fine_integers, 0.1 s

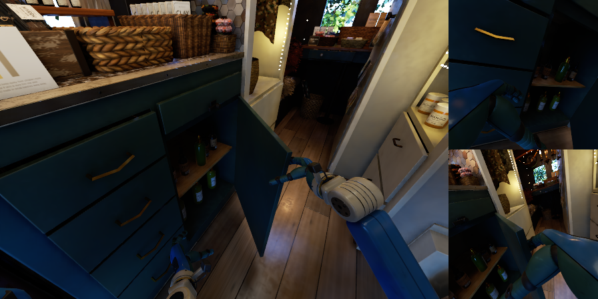R 569 -125 714, 39 75 -53, 89 -45 1, 96, tips 15 -12 123, 21 106 124, 4 106 125. L 426 131 491, 74 -34 -58, -42 -91 0, 96, tips 15 10 124, 21 -103 125, 4 -103 125. Base. Head 6 36. Camera 139 8 1094, 81 8 -58, 10 -99 0
56886,-12483,71382,-20257,-12491,-11279,9600,1504,-1203,12307,2111,10625,12402,405,10634,12532,42552,13138,49138,25638,-5689,13320,9600,1522,1000,12369,2128,-10315,12470,446,-10295,12512,0,0,0,1010,6202

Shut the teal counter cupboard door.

55343,-7635,71373,-19898,-12861,-11060,9600,1500,-1198,12309,2123,10560,12426,403,10630,12534,42552,13116,49154,25631,-5686,13322,9600,1551,1067,12299,2122,-10311,12472,451,-10315,12510,5,3,1,1017,6206
